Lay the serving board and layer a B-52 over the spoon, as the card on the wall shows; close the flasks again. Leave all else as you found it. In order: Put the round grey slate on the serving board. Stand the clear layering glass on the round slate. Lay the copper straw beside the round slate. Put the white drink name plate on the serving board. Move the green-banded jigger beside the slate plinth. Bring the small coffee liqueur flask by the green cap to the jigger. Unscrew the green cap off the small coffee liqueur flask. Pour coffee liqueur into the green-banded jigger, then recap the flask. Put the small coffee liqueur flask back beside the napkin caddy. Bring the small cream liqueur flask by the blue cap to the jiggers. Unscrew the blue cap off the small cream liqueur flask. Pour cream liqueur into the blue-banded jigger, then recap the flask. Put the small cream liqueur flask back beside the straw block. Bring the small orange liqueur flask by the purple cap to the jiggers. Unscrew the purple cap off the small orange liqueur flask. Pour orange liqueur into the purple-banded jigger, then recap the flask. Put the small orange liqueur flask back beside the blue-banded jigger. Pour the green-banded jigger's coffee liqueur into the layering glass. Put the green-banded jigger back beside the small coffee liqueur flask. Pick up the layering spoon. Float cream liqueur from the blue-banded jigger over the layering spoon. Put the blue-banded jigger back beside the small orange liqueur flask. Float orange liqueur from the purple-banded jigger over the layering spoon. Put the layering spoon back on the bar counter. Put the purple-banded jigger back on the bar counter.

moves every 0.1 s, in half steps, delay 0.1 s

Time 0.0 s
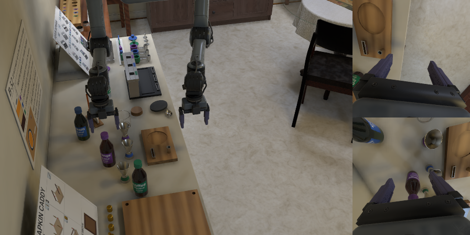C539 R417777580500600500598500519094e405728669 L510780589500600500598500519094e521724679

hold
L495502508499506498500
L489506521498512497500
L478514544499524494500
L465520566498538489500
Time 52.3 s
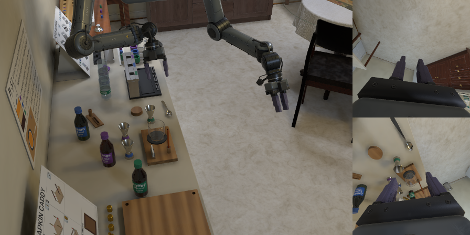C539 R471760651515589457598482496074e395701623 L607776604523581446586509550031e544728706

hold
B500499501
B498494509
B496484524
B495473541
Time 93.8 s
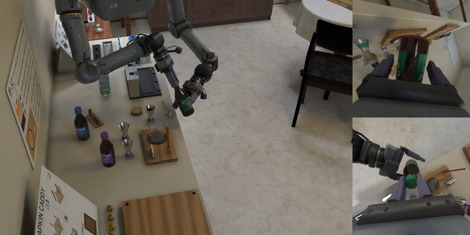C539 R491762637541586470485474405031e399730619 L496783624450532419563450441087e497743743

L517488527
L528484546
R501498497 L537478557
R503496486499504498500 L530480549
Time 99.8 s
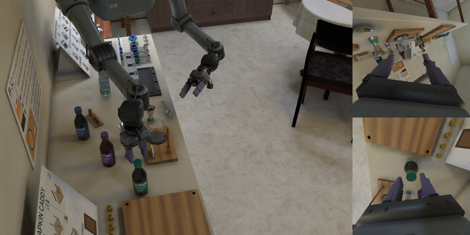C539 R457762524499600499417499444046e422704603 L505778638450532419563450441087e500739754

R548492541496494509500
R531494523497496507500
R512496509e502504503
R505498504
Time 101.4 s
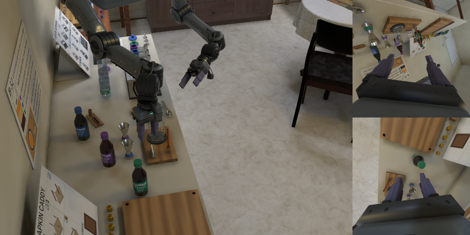C539 R466745532494600496420493441046e425690606 L505763638450532419563450441087e500725754

hold
hold
hold
R500498500 L500500500 B500500499
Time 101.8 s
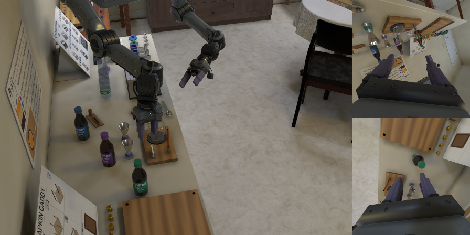C539 R466745532494600496420493441046e425690606 L505763638450532419563450441087e500725754

B500503493
B500507483
B500512471
B500516460
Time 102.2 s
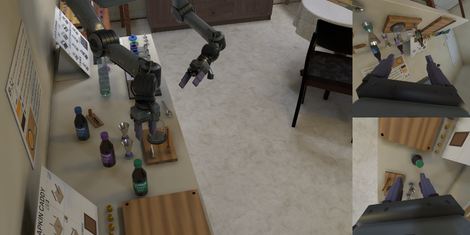C539 R462745532493600497418493444046e422690607 L504763637447532421561450439087e504725752

B500521450
B500524441
B501526435
B501529429
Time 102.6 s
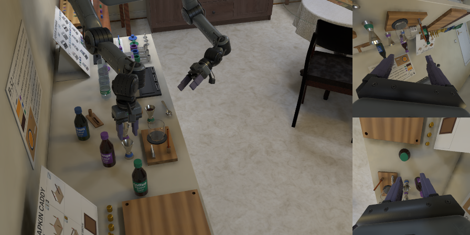C539 R441745533493600498410493458046e414690615 L501763630435532431550450430087e521725742

B501530426
B501531424
B501531425
B501530426
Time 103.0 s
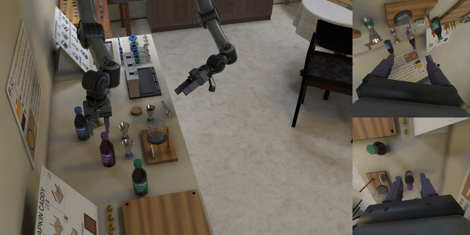C539 R414745541493600499402493480046e407690627 L494763621421532448533450420087e540725726

B501528430
B501526435
B501523443
B500520451
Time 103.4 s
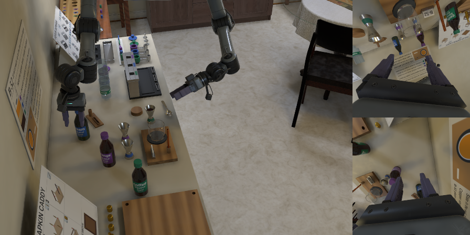C539 R391745553493600501400493501046e402690638 L486763615412532465515450415087e552725709

B500516461
B500511471
B500506483
B500502494
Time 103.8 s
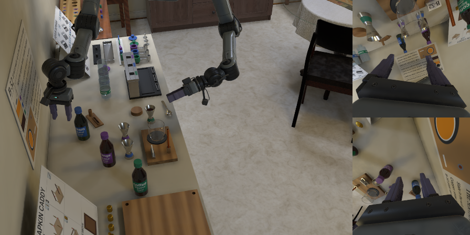C539 R380745562493600502401493512046e401690644 L481763612408532475506450414087e557725700

hold
hold
hold
R499500503
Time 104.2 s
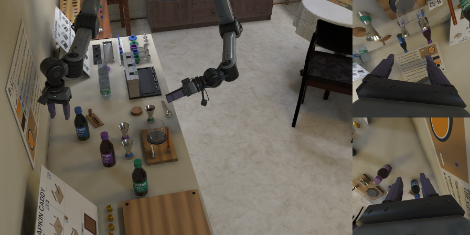C539 R380745562493600502401493512046e401690644 L481763612408532476505450414087e557725700

R501504513500502500500
R501512528
R502522553499506498500
R504528575498508497500
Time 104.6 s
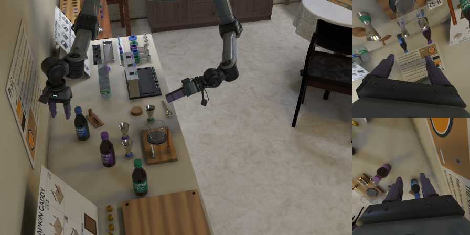C539 R380747566493600501401493514046e397697649 L481763612408532476505450414087e557725700

R505534588500508496500
R507534592499508494500e449568590
R508534594499508494500e458564596
R506536595501510494500e467556595
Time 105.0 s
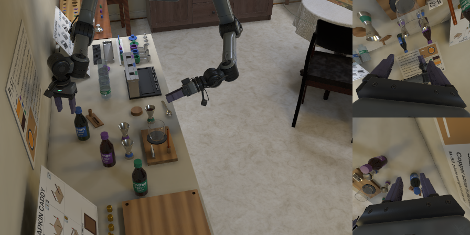C539 R381754586496600500402496520046e387713669 L481763612408532476505450414087e557725700

R505534588501510494500e475544588
R505530581500508496500e482534581
R504522561501506497500e490522560
R502514538
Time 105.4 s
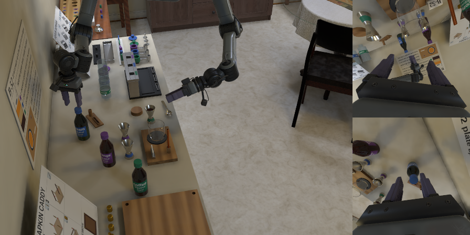C539 R383761605500600500404500526046e382721686 L481763613408532476505450414087e557725700

R501506516500502500500
hold
hold
hold
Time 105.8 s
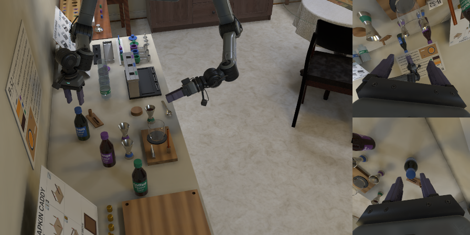C539 R383762608500600500404500528046e382721688 L481763612408532476505450414087e557725700

R500510500
R500524500
R503540501
R503550501
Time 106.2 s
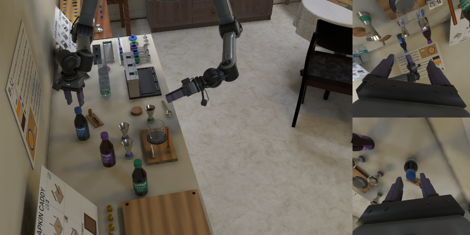C539 R383766608500600500404500528046e386723688 L481763612408532476505450414087e557725700

R502542499
R502528499
R500514500
hold
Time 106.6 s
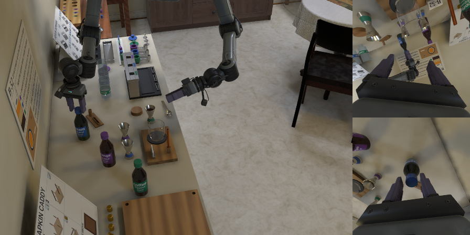C539 R383774608500600500404500528046e392724688 L481763612408532476505450414087e557725700

hold
R500498500500500500474
R500500500
hold
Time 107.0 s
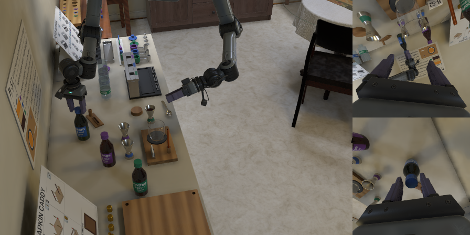C539 R383774608500600500404500528046e392724688 L481763612408532476505450414087e557725700

hold
hold
hold
hold
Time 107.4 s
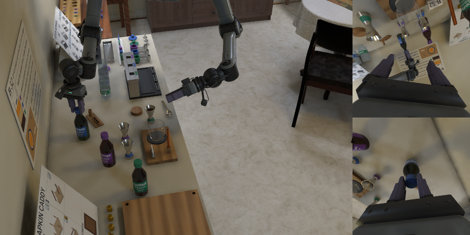C539 R383774608500600500404500528031e392724688 L481763612408532476505450414087e557725700

hold
hold
hold
R500486500 L487506506502502499500
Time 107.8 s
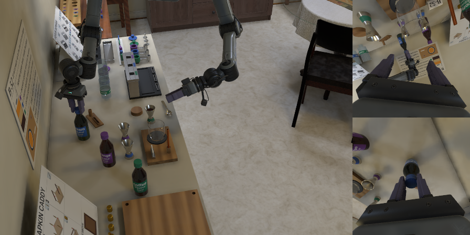C539 R383774608500600500404500528031e392724688 L481763612408532476505450414087e557725700

R504472500498496501500 L472516515504506495500
R527464502491482508500 L447528525508510490500
R560466510483466515500 L429538534510514487500
R580472524481454519500 L420546542514516484500
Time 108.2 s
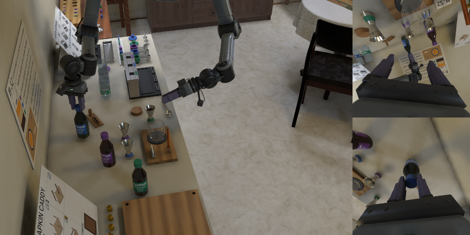C539 R388768608495600495402496518031e387724693 L473767616409537483498453412087e553726697

R583478531484450519500 L418548543514518484500e460512473
R581482540487450517500 L417544541512518485500e454512472
R580484547488452515500 L424540537512516485500
R580486554491454512500 L444530527509510488500
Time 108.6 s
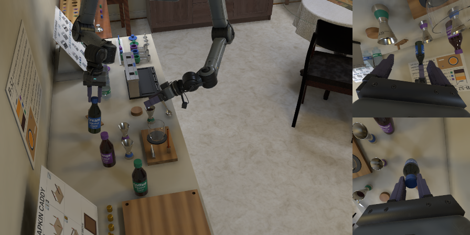C539 R406764616486597479403482482031e377723701 L454778626412548499481464409087e544729691

R581490556495456510500 L466518516506506491500
R582494553498456508500 L485510509
R582500550499458506500
R584506545499460503500
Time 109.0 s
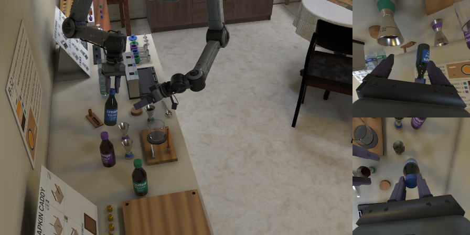C539 R424763629487595471417474451031e370719701 L448781629415553505476469408087e542729689

R580508538501462502500
R560506524500472500500
R538504512499484498500
R518502506500494500500
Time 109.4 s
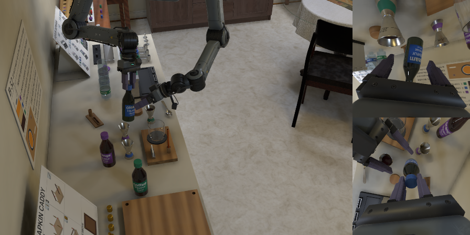C539 R440765636494595469431474433031e373721700 L448781629415553504476469408087e542729689

hold
hold
hold
hold
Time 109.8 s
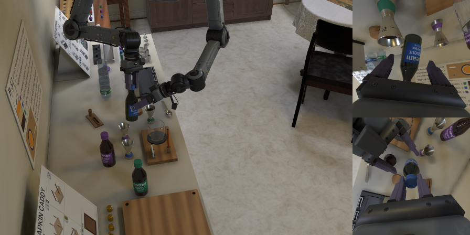C539 R441765637494595469432474431031e373721700 L448781629415553504476468408087e542729689

hold
L488508500
L472518501
L450528503
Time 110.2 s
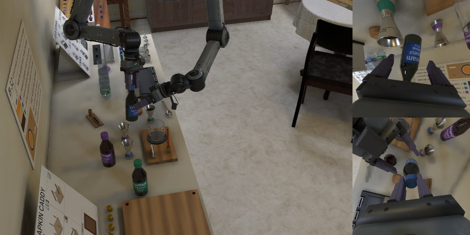C539 R441765637494595469432474432031e373721700 L446783629415553504476468408087e540730688

R499498498497498499500 L439538504
L448532504
L466520502
L484510501
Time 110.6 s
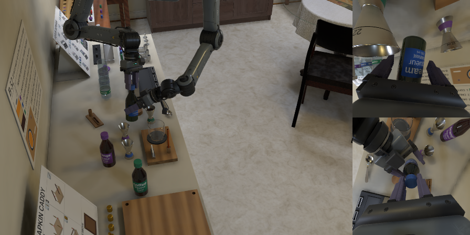C539 R441765637495595469432474431031e373721700 L435790630415552505476469408087e532730685

hold
hold
L500500500500502500460
L500500500500502500460
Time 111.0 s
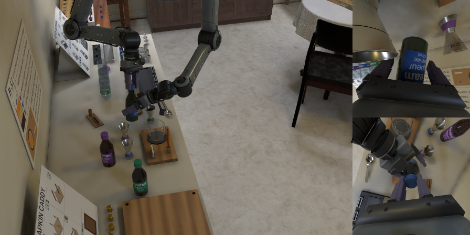C539 R441765637495595469432474431031e373721700 L433790630415553505476468408087e532730685

R500498500 L502498499500500500460
L500500500
L500500500500500500460
L500500500500500500472
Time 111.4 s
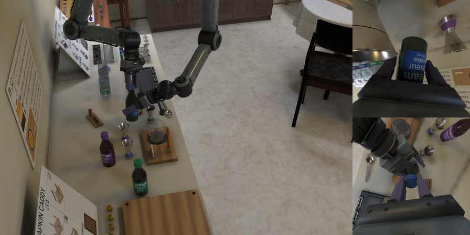C539 R441765637495595468432473431031e373721700 L433791630415553505475469408062e532730685

hold
L500500500
hold
hold
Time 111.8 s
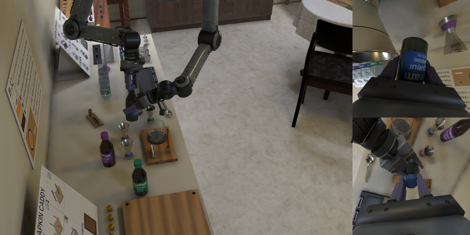C539 R441765637495595468432473431031e373721700 L433791630415553505475469408061e532730685

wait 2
R500500500502478508500
R500500500503450517500
R500500500504424526500
R498498501505408532500
